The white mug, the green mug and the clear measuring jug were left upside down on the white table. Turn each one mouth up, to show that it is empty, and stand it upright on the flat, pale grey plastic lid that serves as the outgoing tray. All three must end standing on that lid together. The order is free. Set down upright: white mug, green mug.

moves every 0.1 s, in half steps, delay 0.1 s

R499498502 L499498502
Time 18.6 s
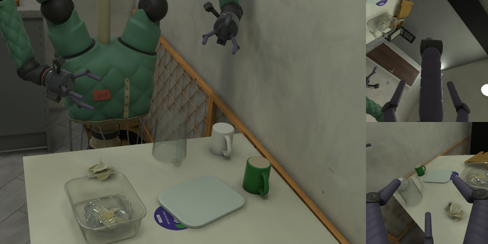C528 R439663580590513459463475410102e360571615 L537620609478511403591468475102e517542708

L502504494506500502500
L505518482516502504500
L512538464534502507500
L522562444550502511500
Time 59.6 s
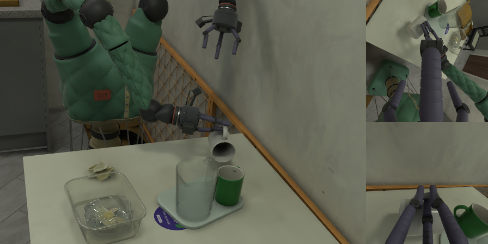C528 R545681581599508488500419442013e438605608 L537636623485579441498440420102e507534716

R484516481374506509500
R486526475373508511500
R488534470375510514500
R489542462376510514500
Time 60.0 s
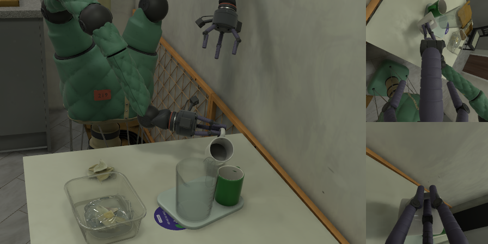C528 R542685577598502480504400509013e437610609 L537636623485579441498440420102e507534716

R488546453380510516500
R488552453401510513500
R488556463434508509500
R492550477
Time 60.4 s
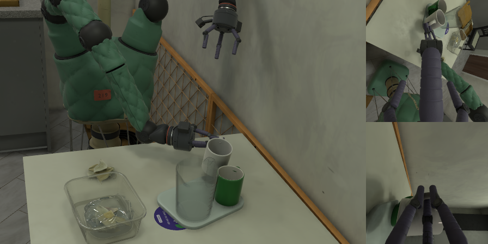C528 R541693570597495476513425565013e436624609 L537636623485579441498440420102e507534716

R493532491
hold
R497498501497500501500
R497496501
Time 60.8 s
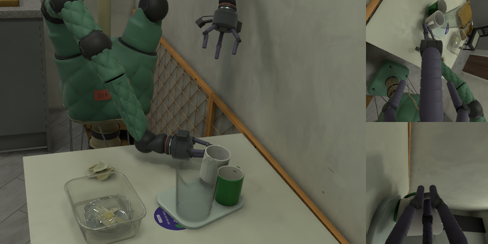C528 R540699567597495475515431571013e436632609 L537636623485579441498440420102e507534717

hold
hold
R494504498496500499500
R491514495
R490520494
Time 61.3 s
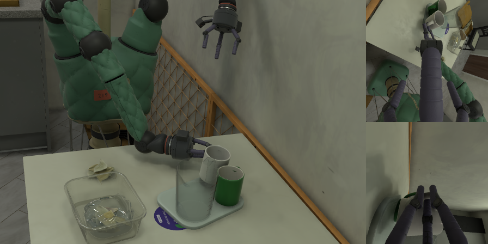C528 R540700567597495475515432572013e436632609 L537636623485579441498440420102e507534716

R489520496498502499500
R490514498
R490510503
R493504502
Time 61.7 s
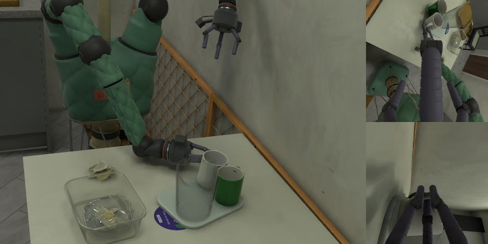C528 R539704567596494474515432572013e436636609 L537636623485579441498440420102e507534716

hold
hold
hold
R496500500504500501519
hold
